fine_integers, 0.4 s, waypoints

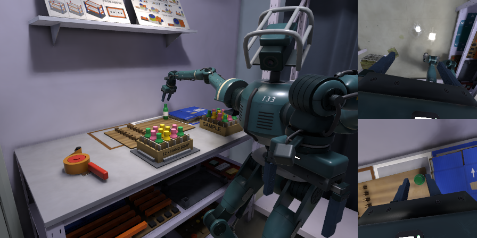R 115 -885 164, 12 -41 -90, -96 -26 -1, 42. L 426 406 239, 0 0 -100, 0 -100 0, 110. Base. Camera 774 610 512, -44 -85 -29, -89 46 0
11502,-88543,16414,22514,-17245,5189,4238,42611,40579,23929,-31414,-20,-9,11000,0,0,0

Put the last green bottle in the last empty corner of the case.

11395,-88652,12284,22467,-17241,5323,4238,42604,40587,23930,-31414,-20,-10,11000,-3,8,2
